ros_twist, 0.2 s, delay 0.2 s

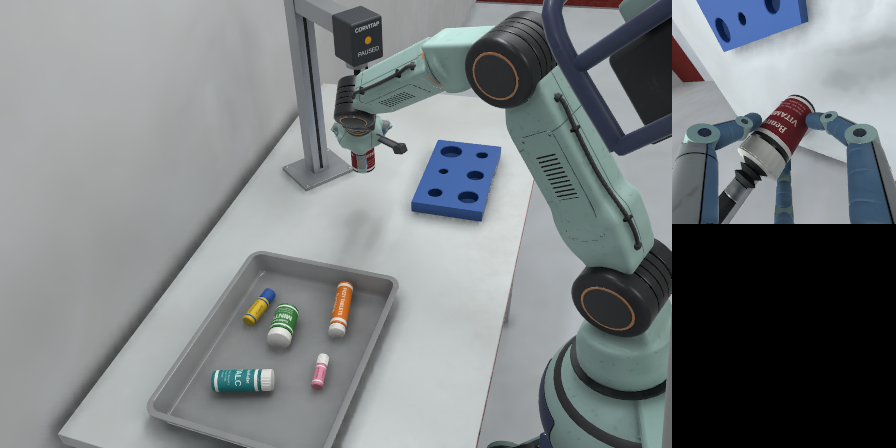R 441 -397 187, 12 -62 -78, 78 54 -31, 59, tips 0 -37 146, 32 18 146, -33 19 147. Camera 176 775 950, 22 -75 -63, -97 -21 -8

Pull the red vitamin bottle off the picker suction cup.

twist: {linear: {x: 0.000, y: 0.000, z: 0.000}, angular: {x: 0.00, y: 0.00, z: 0.00}}
gripper: {position: 0.046}
thumb: {thumb_x: 0.000, thumb_y: 0.009, thumb_z: -0.002}
index: {index_x: -0.017, index_y: -0.009, index_z: -0.006}
middle: {middle_x: 0.025, middle_y: -0.016, middle_z: -0.008}
